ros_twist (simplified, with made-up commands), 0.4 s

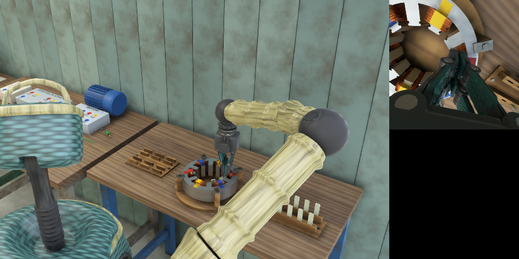R 753 -262 104, 0 -1 -100, -11 -99 1, 1. Camera -533 -434 1007, 85 19 -50, 21 -98 -1

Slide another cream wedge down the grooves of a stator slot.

twist: {linear: {x: 0.003, y: 0.001, z: 0.002}, angular: {x: 0.00, y: 0.00, z: 0.00}}
gripper: {position: 0.016}
